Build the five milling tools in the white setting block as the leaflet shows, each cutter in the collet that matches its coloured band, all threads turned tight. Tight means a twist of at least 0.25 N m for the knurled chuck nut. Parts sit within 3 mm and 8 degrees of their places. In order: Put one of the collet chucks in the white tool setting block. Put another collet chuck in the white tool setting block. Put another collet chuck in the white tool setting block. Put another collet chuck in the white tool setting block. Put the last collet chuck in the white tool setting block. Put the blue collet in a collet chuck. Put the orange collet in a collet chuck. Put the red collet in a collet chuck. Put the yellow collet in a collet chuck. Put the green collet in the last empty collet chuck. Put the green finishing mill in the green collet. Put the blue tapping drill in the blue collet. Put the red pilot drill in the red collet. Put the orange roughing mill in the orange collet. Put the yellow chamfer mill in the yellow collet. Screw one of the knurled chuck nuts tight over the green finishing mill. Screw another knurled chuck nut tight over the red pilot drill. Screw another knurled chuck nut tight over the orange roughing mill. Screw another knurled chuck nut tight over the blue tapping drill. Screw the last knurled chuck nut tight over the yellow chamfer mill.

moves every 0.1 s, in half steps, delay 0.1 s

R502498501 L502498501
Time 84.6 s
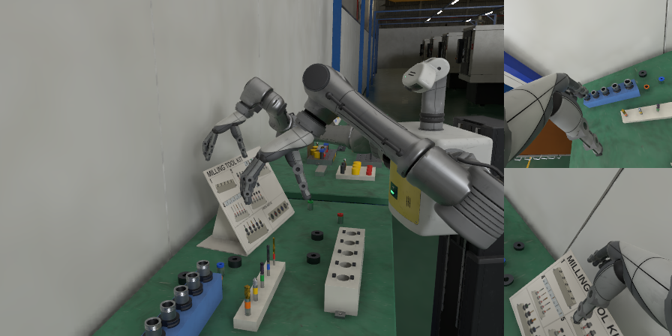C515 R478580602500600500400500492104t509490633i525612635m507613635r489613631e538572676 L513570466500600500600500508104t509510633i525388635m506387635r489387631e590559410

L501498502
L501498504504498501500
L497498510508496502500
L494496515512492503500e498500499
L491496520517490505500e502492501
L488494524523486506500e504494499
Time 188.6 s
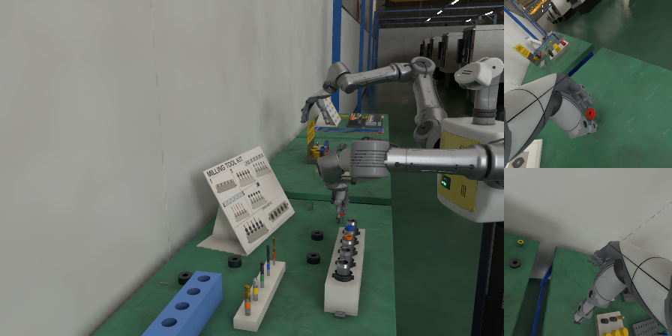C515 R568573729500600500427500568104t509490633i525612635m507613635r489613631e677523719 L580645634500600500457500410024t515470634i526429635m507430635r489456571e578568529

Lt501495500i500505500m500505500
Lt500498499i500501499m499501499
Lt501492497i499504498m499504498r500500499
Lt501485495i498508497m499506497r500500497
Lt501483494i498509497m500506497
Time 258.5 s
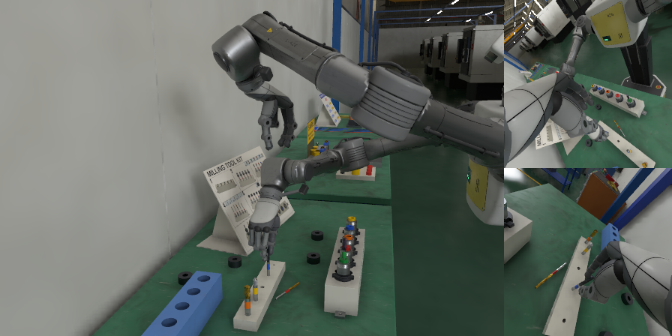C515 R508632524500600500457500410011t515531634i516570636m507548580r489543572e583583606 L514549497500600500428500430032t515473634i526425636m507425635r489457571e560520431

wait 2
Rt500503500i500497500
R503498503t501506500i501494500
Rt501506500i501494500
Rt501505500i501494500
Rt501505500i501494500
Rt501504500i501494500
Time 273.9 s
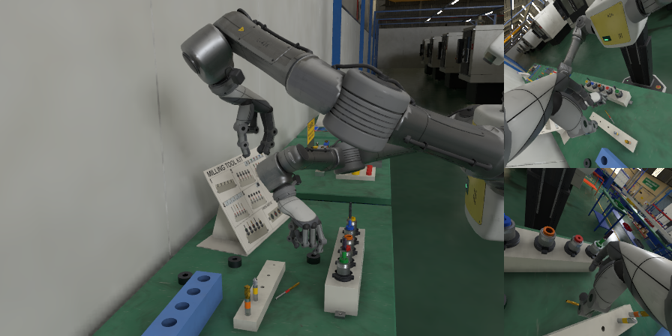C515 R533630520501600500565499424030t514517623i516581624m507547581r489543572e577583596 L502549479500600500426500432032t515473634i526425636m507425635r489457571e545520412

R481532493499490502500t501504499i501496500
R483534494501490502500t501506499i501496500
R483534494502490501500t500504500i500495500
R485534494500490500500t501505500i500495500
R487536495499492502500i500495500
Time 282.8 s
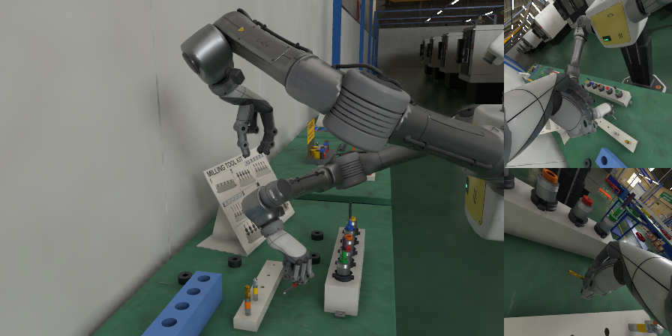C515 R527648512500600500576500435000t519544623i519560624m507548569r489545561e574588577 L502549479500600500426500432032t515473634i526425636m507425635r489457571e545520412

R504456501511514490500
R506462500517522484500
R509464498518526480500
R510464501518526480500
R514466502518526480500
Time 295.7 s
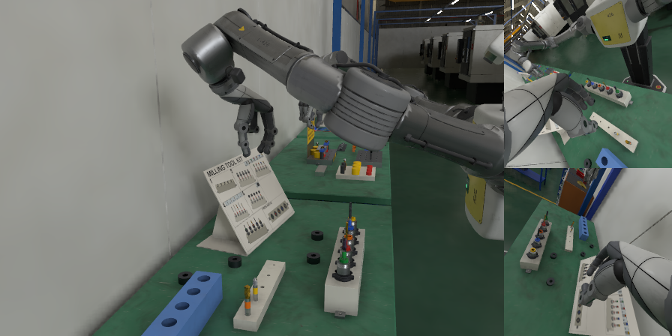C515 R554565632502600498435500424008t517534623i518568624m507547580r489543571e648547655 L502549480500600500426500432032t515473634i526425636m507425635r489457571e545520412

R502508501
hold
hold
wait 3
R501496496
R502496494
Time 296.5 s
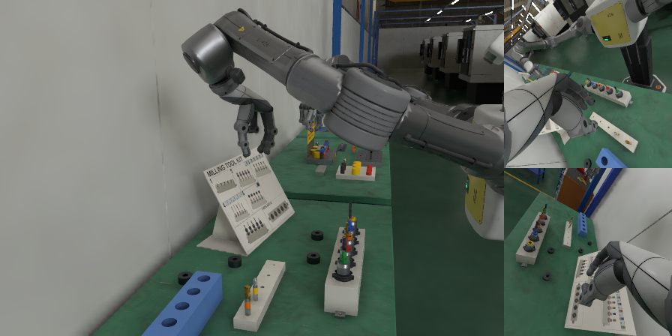C515 R554567633500600500435500424008t517534623i518568624m507547580r489543571e649547656 L502549480500600500426500432032t515473634i526425636m507425635r489457571e545520412

hold
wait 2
Lt500501500i500498500
Lt498509502i498489502m499508496
Lt496522502i496477502m499523476
R502498499 Lt495530500i493473500m499525460
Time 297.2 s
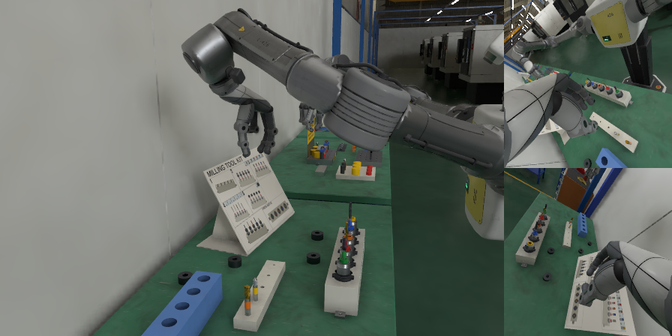C515 R554566633500600500435500424008t517534623i518568624m507547580r489543571e649547656 L502549480500600500426500432038t514478635i525418637m506430633r489457571e545520412

Lt496528497i493475497m499515456
Li494484496m500507472
Li498492498m501502486
Li499497499m501501493
Li499499500m501500496
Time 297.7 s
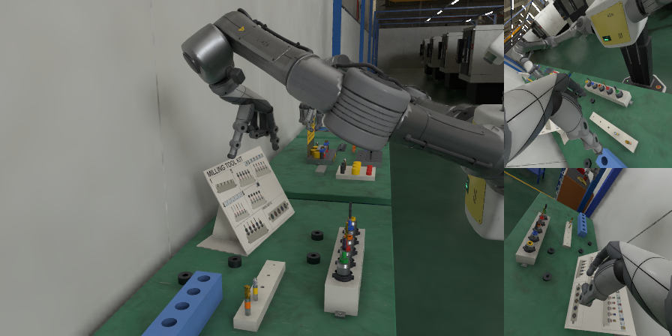C515 R554566633500600500435500424008t517534623i518568624m507547580r489543571e649547656 L502549480500600500426500432073t509510633i518388634m506453583r489457571e545520412

L502506499t501496501i499504501
L501524498t500494502i499509503m500500499
L499540496500502500500t500498500i499501500
L497550497500504500500t501497500i500500499
L497554497t500499499i500502499
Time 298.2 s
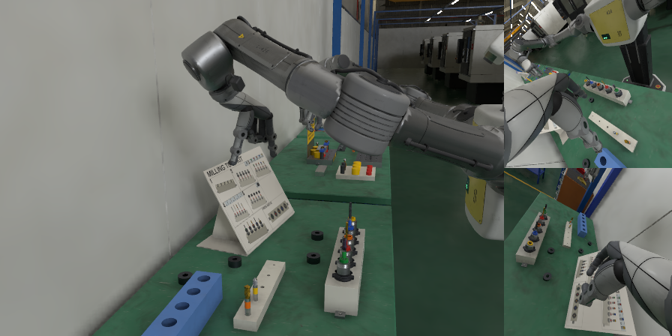C515 R554566633500600500435500424008t517534623i518568624m507547580r489543571e649547656 L501555479500600500426500433067t509507634i516393636m507453580r489457571e544524411

L497554497500502500500
L497556497502502501500t500498499i500506500e494520500
L499556498502504501500t501495500e491522504
L499554498t501494500i500505500e488526505
L497556497500502500500t501494500e490528506
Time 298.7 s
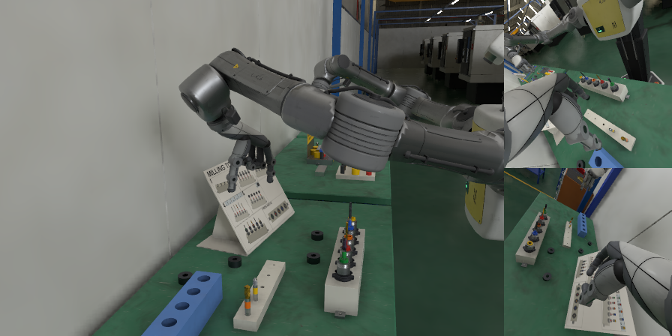C515 R554566633500600500435500424008t517534623i518568624m507547580r489543571e649547656 L500570479500600500424500435059t510501634i516400635m506453580r489457571e543530410

L497556497499504502500t501494500i500505500
L497556497t500498500i500502500
L497554497500502500500t500493500i500507500r500500499
L497556497500502500500t500498500i500501500r500500501
L496556499t501495500i500504500
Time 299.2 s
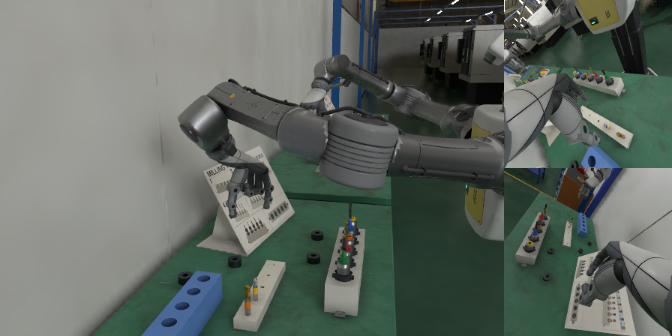C515 R554566633500600500435500424008t517534623i518568624m507547580r489543571e649548656 L498585479500600500422500437047t511493634i516407635m506453580r489457571e541537410

L498556499500504500500t501495500i500503500r500500501
L497554497t500495500i500506500r500500499e491526512
L497554497501502502500t500499500i500501500r500500499e491522510
L497556497501502502500t500498500i500503500
L499556498500504500500t501497500i500505500
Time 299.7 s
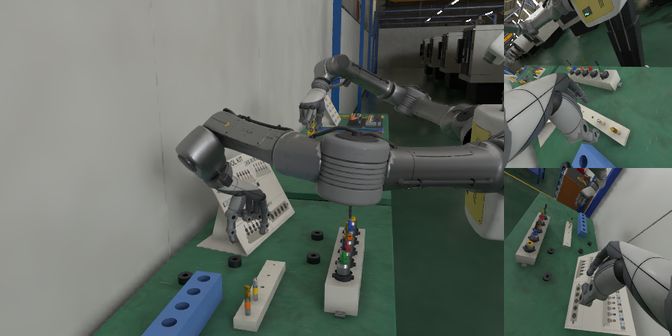C515 R554566633500600500435500424008t517534623i518568624m507547580r489543571e649548656 L497601479500600500421500439041t512489634i516411635m506453580r489457571e540544411

L499554498500504500500t501493500i500505500
L497556497t501497500i500505500
L496556499499502502500t501496500i500505500
L498556499500504500500t501494500i500505500m500500501e489528518
L501554498t502492500i500505500e494528515
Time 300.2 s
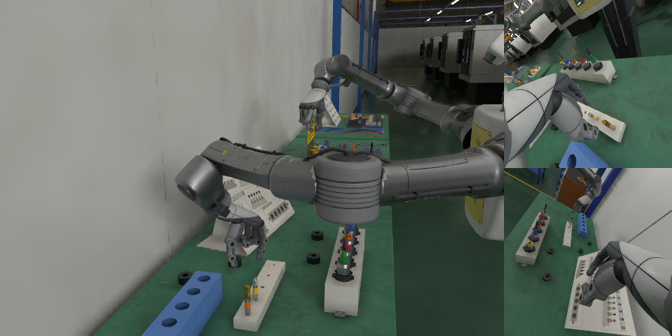C515 R554566633500600500435500424008t517534623i518568624m507547580r489543571e649547656 L496616479500600500419500441031t513483634i517418635m506453580r489457571e538553413

L501554498499502502500t501492500i500505500e494530517
L501556498499502502500t501497500i500505500e496530514
L501554496t500498501i499505500e496530515
L503550497t500498501e496530514
L502540499t501497500i500502500e496526515
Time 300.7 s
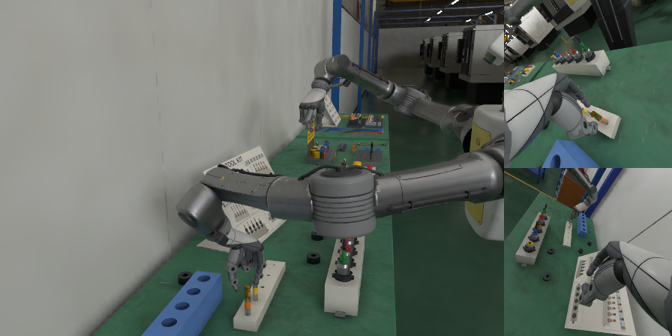C515 R554566633500600500435500424008t517534623i518568624m507547580r489543571e649547656 L495631479500600500418500443020t514475634i516425636m507453580r489457571e538560416

L502528499t501496499i501506499m500500499e496520514
L502510499t500498500i500501500m500500499
Lm501500500
L502498499m500500501
hold
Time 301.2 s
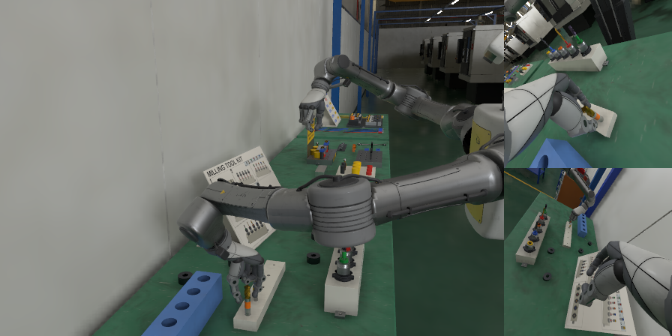C515 R554566633500600500435500424008t517534623i518568624m507547580r489543571e649547656 L495636479500600500418500443016t515472635i516427636m507453580r489457571e538562416

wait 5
L502498499
hold
hold
L503498497
L503498495t501497500i500502500
Lt501494500i500505500
Lt501494500i500506500
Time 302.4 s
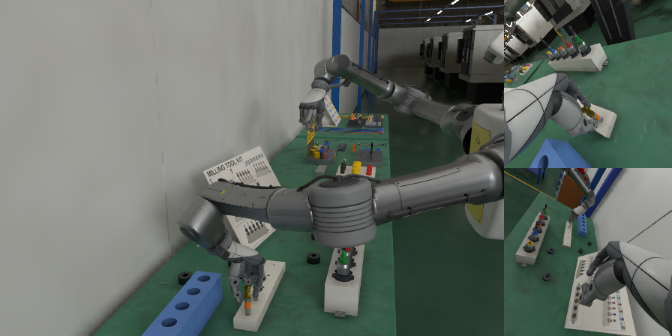C515 R554566633500600500435500424008t517534623i518568624m507547580r489543571e649547656 L495636479500600500418500443012t515469635i516429636m507453580r489457571e538562416

Lt501495500i500506500
Lt501495500i501506500
Lt501495500i501506500
Lt501495500i501506500
Lt500498499i500502499
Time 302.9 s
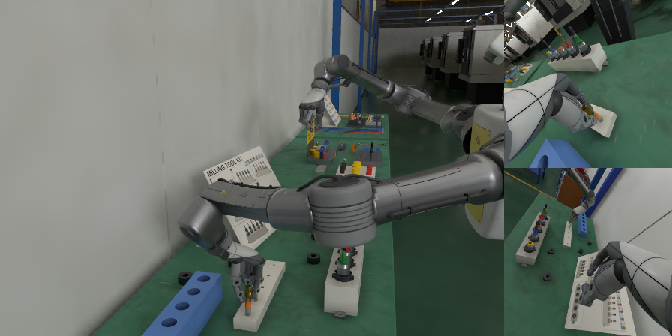C515 R554566633500600500435500424008t517534623i518568624m507547580r489543571e649547656 L495636479500600500418500443003t516463635i517436636m507453581r489457571e538562416

Lt501494498i501506498m500500499
Lt501490496i501510496m500500496r500500497
Lt501489497
Lt501489497i502511497m500500496r500500497
Lt501490497m500500497r500500497
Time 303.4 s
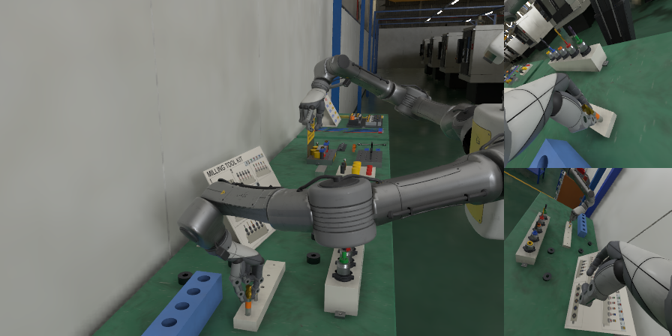C515 R554566633500600500435500424008t517534623i518568624m507547580r489543571e649547656 L495636479500600500418500443001t516462634i517437636m507453577r489457568e538562416

Lt501490497m500500497r500500497
Lt501490497i501510496m500500497r500500497
Lt501488496i501512495m500500497r500499497
Lt501484495i502515494m500500497r500499497
L502494499t502484494m500500497r500499497
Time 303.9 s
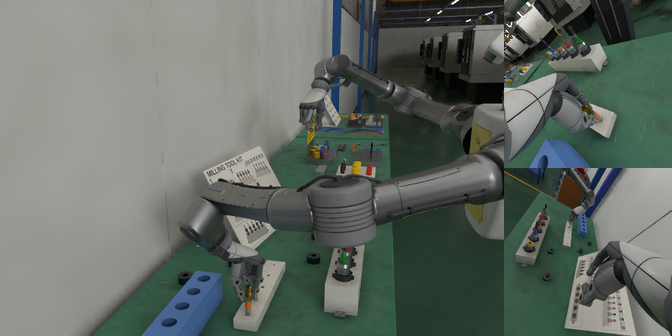C515 R554566633500600500435500424008t517534623i518568624m507547580r489543571e649547656 L495636479500600500418500443001t516462634i517438635m507453572r489456563e538562416

L502482499t502484494i503515494m500500497r500499498
L502466499t502484494m500500497r500499498
L508450502t501484495m500499498r500499499
L516440508t501484495i502516494m500499498r500498499
L539436527t501484495
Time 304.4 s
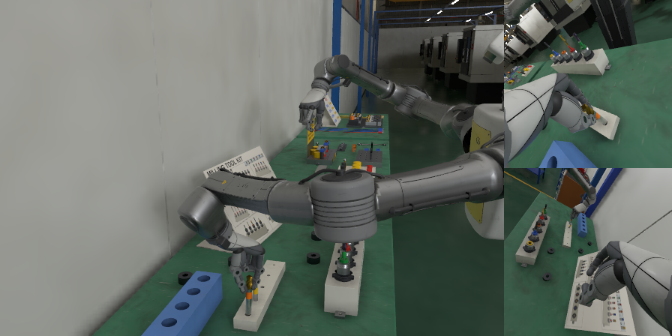C515 R554566633500600500435500424008t517534623i518568624m507547580r489543571e649547656 L497627480499600500418499443001t517462634i518438635m507452568r489454561e538557414

Re492504498 L559438544t501484495e502464492
L576444557t502484495e501466496
L583452561t501484495e500474500
Re490508499 L587458564t501484494e498478506
L589464564t501484494e494480515
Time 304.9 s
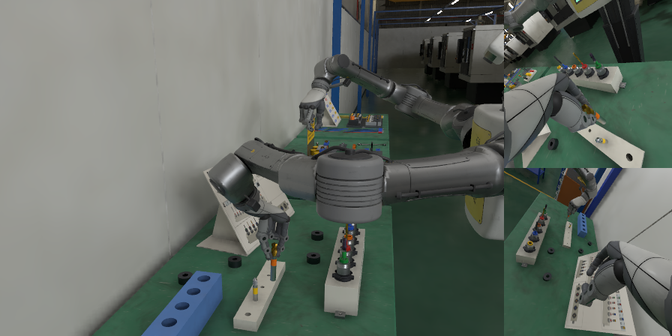C515 R554566633500600500435500424008t517534623i518568624m507547580r489543571e649547656 L516614494499600499418499443001t517462634i517438635m507451568r489453560e539548411

L588464566t501484494e493482521
L588464566t501485495e492482525
L589464564t501485495e491484529
L589462564t501485495e489482536
L589464564t501484495e487484542
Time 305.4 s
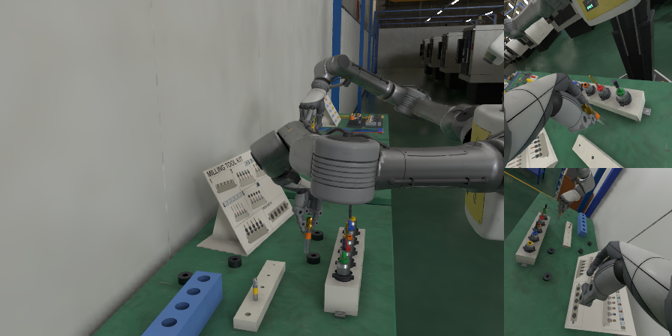C515 R554566633500600500435500424008t517534623i518568624m507547580r489543571e649548656 L539604512499600499418499443001t517462634i517438635m507451568r489453560e538542417

L588464566t501484495e487478550
L588466566t501484495e487478557
L587472564t501484495e487486559
L577486555t501484495e488492553
L561502545t501484495e490500547
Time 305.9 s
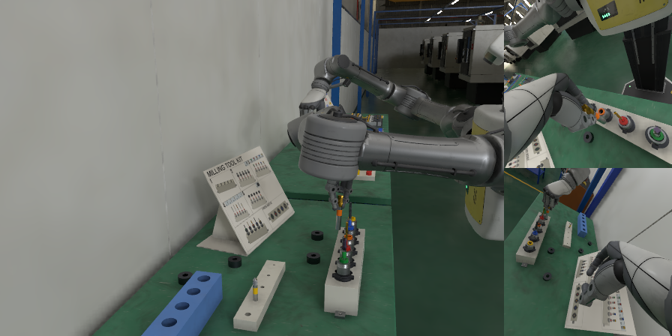C515 R554566633500600500435500424008t517534623i518568624m507547580r489543571e649547656 L561597529499600499418499443001t517462634i517438635m507451568r489453560e535537431

L537516526t501484494e493506533
L516522510t501484494
L504516499t501484494
L501506496t501485495
Lt501485495
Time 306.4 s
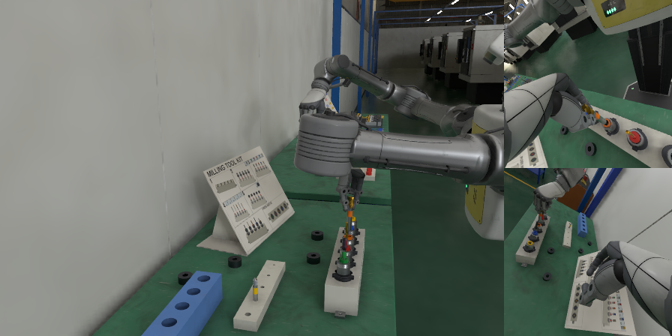C515 R554566633500600500435500424008t517534623i518568624m507547580r489543571e649548656 L565601532500600499418499443001t517462634i517438635m507451568r489453560e534538435

Lt501485495
Lt501485495
Lt501485495
Lt501485495
L503498497t501485495
L503500497t501485495
L503506497t501485495
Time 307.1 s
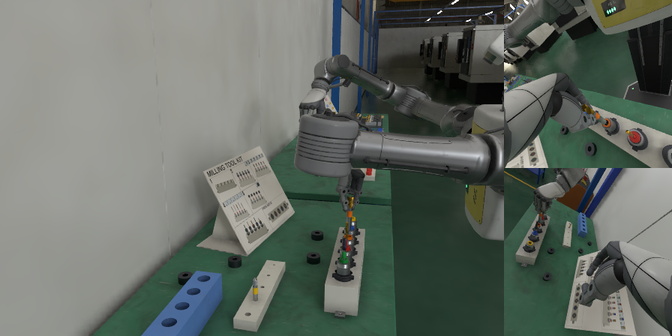C515 R554566633500600500435500424008t517534623i518568624m507547580r489543571e649548656 L565601532500600500418500443001t517462634i517438635m507451568r489453560e534538435

L503510497t500485495
L503510497t500485495
L502508499t500485495
L502508499t500485495
L504508499t500485495
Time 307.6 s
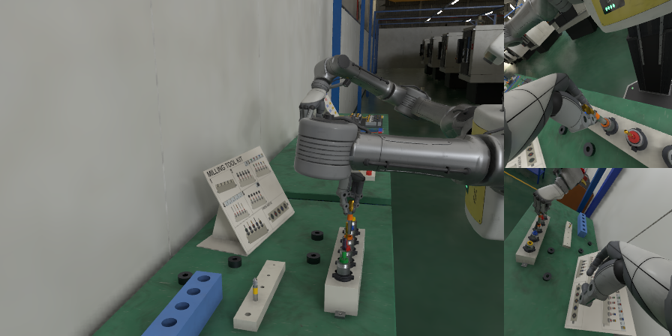C515 R554566633500600500435500424008t517534623i518568624m507547580r489543571e649548656 L566604532500600500418500443001t517462634i517438635m507451568r489453560e533540435

L504506501t500485495
L502506501t500485495
L502506499t500485495
L502508499502500499500t500485495
L501508498t500485495
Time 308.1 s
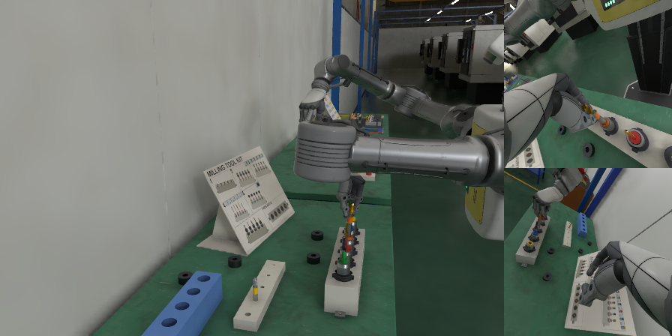C515 R554566633500600500435500424008t517534623i518568624m507547580r489543571e649548656 L566606533500600500418500443001t517462634i517438635m507451568r489453560e533542436

L499508496501500498500t500485495
L499508496501500498500t500485495
L501510496t500485495
L501510496501500498500t500485495
L501510496t500485495
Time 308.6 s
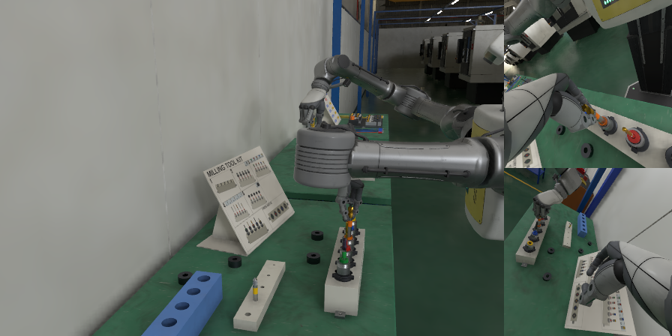C515 R554566633500600500435500424008t517534623i518568624m507547580r489543571e649548656 L565609533502600501418502443001t517462634i517438635m507451568r489453560e533545435

L501510496t500485495
L501510496t500485495
L502508499t500485495
L502508499t500485495
L501510498t500485495
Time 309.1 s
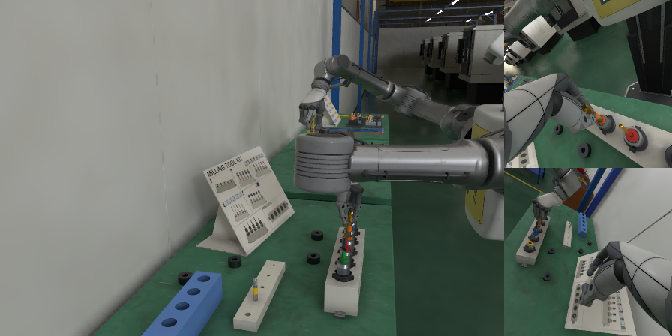C515 R554566633500600500435500424008t517534623i518568624m507547580r489543571e649548656 L565612533502600500418502443001t517462634i517438635m507451568r489453560e533547436

L501510496t500485495e499502502
L503510497t500485495
L503506497t500485495
Lt500485495
Lt500485495
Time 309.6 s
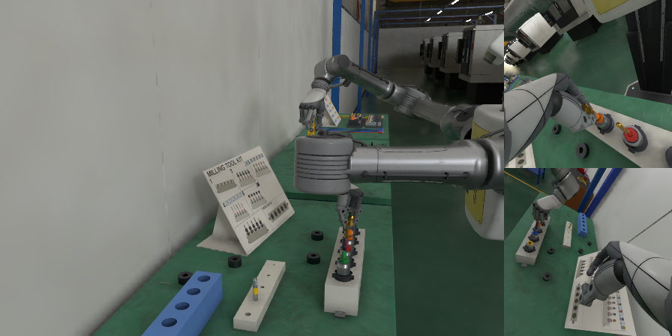C515 R554566633500600500435500424008t517534623i518568624m507547580r489543571e649548656 L565615533502600500418502443001t517462634i517438635m507451568r489453560e533547436

Lt500485495
Lt500485495
L501500498t500492498i502508498
Lt500499500i500501500
Lt500501500i500499500
L503498497
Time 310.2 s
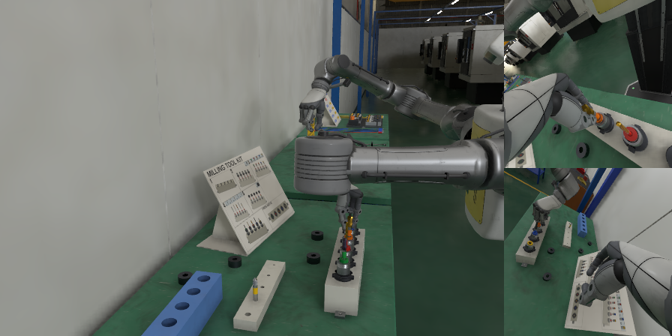C515 R554566633500600500435500424008t517534623i518568624m507547580r489543571e649548656 L565615533502600501418502443003t516463635i517436636m507451568r489453560e533547436

Lt500501499i500499499
hold
Lt499504500i499495500m500500501
Lt499507500i499492500m500500502r500502505
Lm500501508
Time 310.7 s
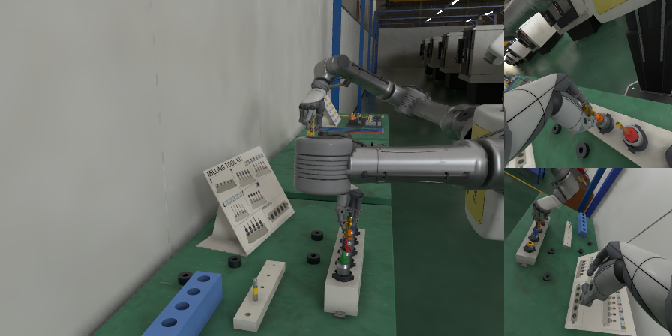C515 R554566633500600500435500424008t517534623i518568624m507547580r489543571e649548656 L565615533502600500418502443010t516467634i517432635m507452568r489453561e533547436

Lm500501505r500501506
Li500499500m500501508r500501506
Lm500500506r500501505
L501488498r500502504
L501466496r500501502
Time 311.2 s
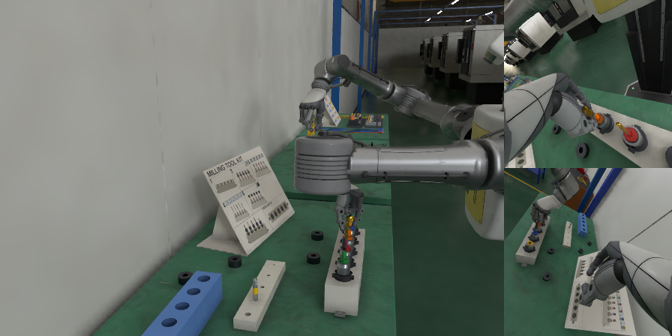C515 R554566633500600500435500424008t517534623i518568624m507547580r489543571e649548656 L565615533502600500418502443015t515471634i516427635m507453579r489456570e533547436

L501446496m500500501
L501438496
L490444491500498500500
L472462480500496500500e506482479
L449484466500494500500e508492463
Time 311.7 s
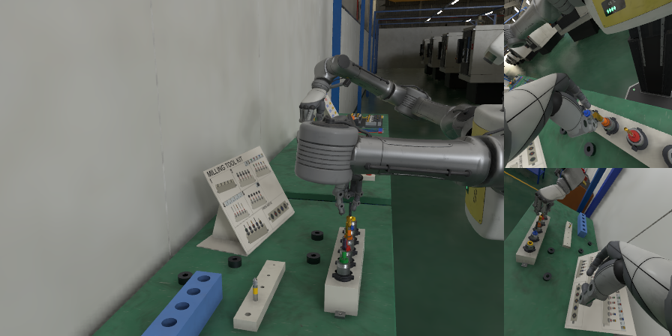C515 R554566633500600500435500424008t517534623i518568624m507547580r489543571e649548656 L562601531502600501419502442015t515471634i516427635m507453580r489457571e534540432

L429504455500492500500e509506459
L417520447500490500500
L411528444500490500500
L411532444499490502500
L413534446498490501500e508518471
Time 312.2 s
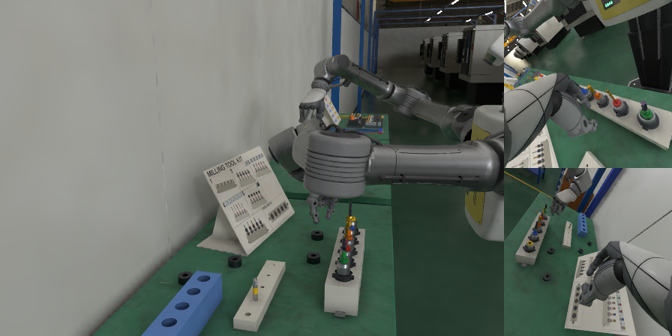C515 R554566633500600500435500424008t517534623i518568624m507547580r489543571e649548656 L541606518502600501424503435015t515471634i516427635m507453580r489457571e537545419

L415534447497492503500
L413534446499492504500
L413534444499490502500
L413534444499490502500
L415536447498490501500e499522502
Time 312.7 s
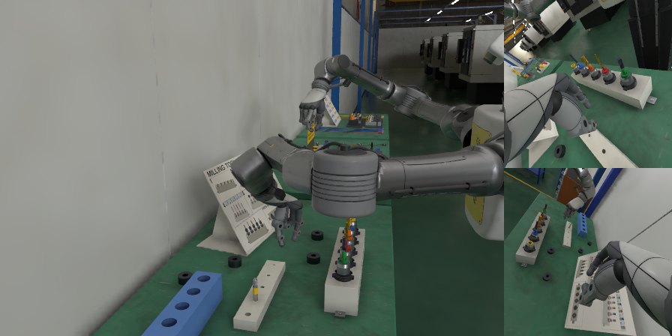C515 R554566633500600500435500424008t517534623i518568624m507547580r489543571e649548656 L517616504501600501430502429015t515471634i516427635m507453580r489457571e538550414

L418542450497490503500e496522509
L431548457499492504500e496524509
L451554467499492502500
L470552482
L490554491
